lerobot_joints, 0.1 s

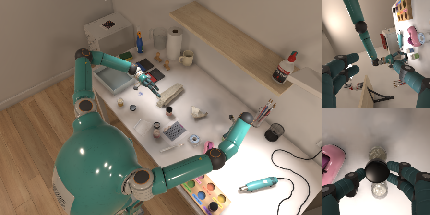R joints 109 50 -87 42 -71 80 -151, 686 -272 92, 3 12 -99, 97 -26 0, 33, tips 0 -26 145, 12 25 146, -12 24 146. L joints 108 90 -105 105 25 60 36, 469 151 258, 0 -100 0, 34 0 -94, 57, tips 0 38 146, 12 -36 147, -12 -36 147. Torso joints 401. Base. Camera -59 -479 1305, 38 42 -82, 77 -64 3
{"right_j1.pos": 108.9, "right_j2.pos": 49.6, "right_j3.pos": -87.4, "right_j4.pos": 41.6, "right_j5.pos": -71.1, "right_j6.pos": 79.6, "right_j7.pos": -151.0, "right_grip.pos": 26, "right_thumb_x.pos": 0.0, "right_thumb_y.pos": -25.6, "right_thumb_z.pos": 144.6, "right_index_x.pos": 11.5, "right_index_y.pos": 24.8, "right_index_z.pos": 146.2, "right_middle_x.pos": -11.5, "right_middle_y.pos": 24.2, "right_middle_z.pos": 146.2, "left_j1.pos": 107.5, "left_j2.pos": 89.6, "left_j3.pos": -105.1, "left_j4.pos": 104.9, "left_j5.pos": 25.1, "left_j6.pos": 59.9, "left_j7.pos": 36.1, "left_grip.pos": 45, "left_thumb_x.pos": 0.0, "left_thumb_y.pos": 37.5, "left_thumb_z.pos": 145.7, "left_index_x.pos": 11.5, "left_index_y.pos": -36.4, "left_index_z.pos": 146.8, "left_middle_x.pos": -11.5, "left_middle_y.pos": -36.4, "left_middle_z.pos": 146.8, "t1.pos": 401.1, "forward.pos": 0.0, "left.pos": 0.0, "turn_left.pos": 0.0}

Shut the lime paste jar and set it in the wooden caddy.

{"right_j1.pos": 106.4, "right_j2.pos": 48.7, "right_j3.pos": -85.1, "right_j4.pos": 39.6, "right_j5.pos": -68.9, "right_j6.pos": 77.0, "right_j7.pos": -153.4, "right_grip.pos": 14, "right_thumb_x.pos": 0.0, "right_thumb_y.pos": 5.3, "right_thumb_z.pos": 130.6, "right_index_x.pos": 11.5, "right_index_y.pos": -1.2, "right_index_z.pos": 136.3, "right_middle_x.pos": -11.5, "right_middle_y.pos": 0.2, "right_middle_z.pos": 137.2, "left_j1.pos": 107.5, "left_j2.pos": 89.7, "left_j3.pos": -105.1, "left_j4.pos": 104.9, "left_j5.pos": 25.1, "left_j6.pos": 59.9, "left_j7.pos": 36.0, "left_grip.pos": 45, "left_thumb_x.pos": 0.0, "left_thumb_y.pos": 37.6, "left_thumb_z.pos": 145.9, "left_index_x.pos": 11.5, "left_index_y.pos": -36.5, "left_index_z.pos": 146.9, "left_middle_x.pos": -11.5, "left_middle_y.pos": -36.5, "left_middle_z.pos": 146.9, "t1.pos": 401.1, "forward.pos": -0.1, "left.pos": -0.2, "turn_left.pos": 0.0}
